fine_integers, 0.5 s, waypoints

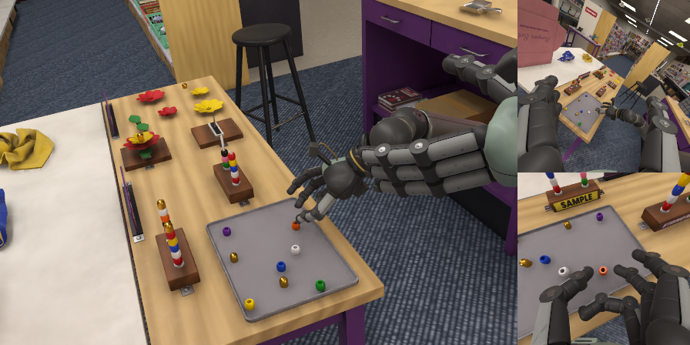R 626 -187 53, 76 2 -65, 5 -100 3, 29, tips 0 -24 145, 23 49 147, 0 23 147, -23 -22 98. L 475 173 433, 70 -70 -15, -61 -68 41, 126, tips 0 76 145, 23 -74 147, 0 -74 147, -23 -74 147. Base. Camera 571 630 668, 14 -84 -53, -99 -8 -12
62578,-18671,5329,28468,902,13021,2937,0,-2442,14487,2303,4926,14675,0,2265,14693,-2303,-2179,9766,47451,17314,43304,19087,-3540,13745,12610,0,7575,14485,2303,-7409,14653,0,-7409,14653,-2303,-7409,14653,0,0,0

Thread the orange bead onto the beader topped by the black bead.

63480,-18455,2857,28459,881,13001,2994,0,-2436,14495,2303,4930,14669,0,2311,14705,-2303,-2175,9755,47504,17260,43293,19092,-3548,13753,12610,0,7575,14485,2303,-7410,14652,0,-7410,14652,-2303,-7410,14652,12,22,1
